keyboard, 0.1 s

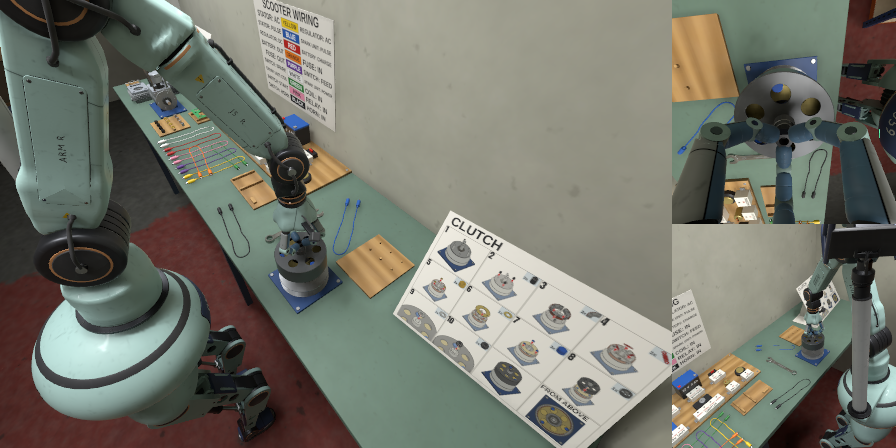R -97 584 479, 0 100 0, -100 0 -4, 12, tips 0 -14 131, 12 7 132, -12 7 132. Base. Camera 736, -1 73 68, 100 2 0

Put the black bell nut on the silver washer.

> f2 x12 middle 0 -1 0
